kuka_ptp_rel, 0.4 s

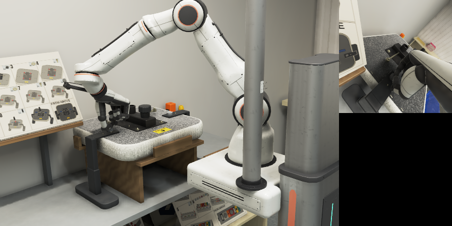R joints -36 27 96 -66 88 98, 585 204 264, 3 -4 -100, 35 -94 5, 0, tips 23 57 152, 27 74 154, 9 62 96, -14 59 85, -30 57 77. Torso joints 542. Base. Camera -692 1026 748, 72 -64 -27, -67 -74 -3

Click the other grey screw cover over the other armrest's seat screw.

PTP_REL {A1 0.08, A2 -0.13, A3 -0.06, A4 -0.04, A5 0.13, A6 -0.22}
SET_thumb({thumb_x 0.5, thumb_y 1.5, thumb_z -0.7})
SET_index({index_x 0.5, index_y -1.5, index_z -0.7})
SET_middle({middle_x -0.1, middle_y 0.4, middle_z -5.0})
SET_ring({ring_x 0.5, ring_y 0.3, ring_z -3.7})
SET_little({little_x -0.5, little_y 1.0, little_z -3.6})
